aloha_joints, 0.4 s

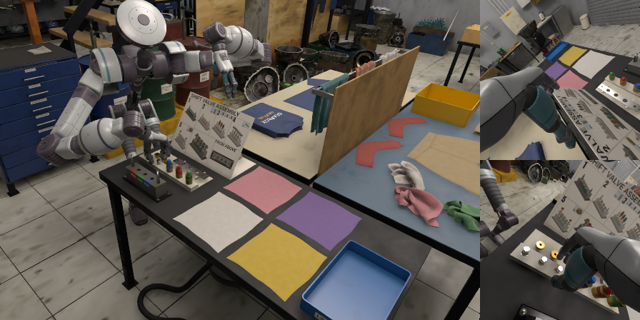R joints 83 43 -38 113 97 -94 -48, 611 -133 55, 1 0 -100, -28 96 0, 42, tips 21 27 153, 30 89 155, 6 89 154. L joints 138 57 -68 125 79 -98 64, 637 193 344, 0 0 -100, -100 0 0, 119, tips 22 14 152, 30 -130 154, 6 -130 154. Torso joints 287. Base. Camera 1962 -606 941, -69 48 -53, 54 84 5
[2.405, 0.991, -1.184, 2.174, 1.385, -1.714, 1.124, 1.00, 0.022, 0.014, 0.152, 0.030, -0.130, 0.154, 0.006, -0.130, 0.154, 1.440, 0.753, -0.658, 1.977, 1.693, -1.640, -0.835, 0.35, 0.021, 0.027, 0.153, 0.030, 0.089, 0.155, 0.006, 0.089, 0.154, 0.287, 0.000, 0.000, 0.000]

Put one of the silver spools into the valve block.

[2.405, 0.991, -1.184, 2.174, 1.385, -1.715, 1.124, 1.00, 0.022, 0.014, 0.152, 0.030, -0.130, 0.154, 0.006, -0.130, 0.154, 1.421, 0.755, -0.662, 1.975, 1.679, -1.627, -0.852, 0.35, 0.021, 0.027, 0.153, 0.030, 0.089, 0.154, 0.006, 0.089, 0.154, 0.287, 0.000, 0.000, 0.000]
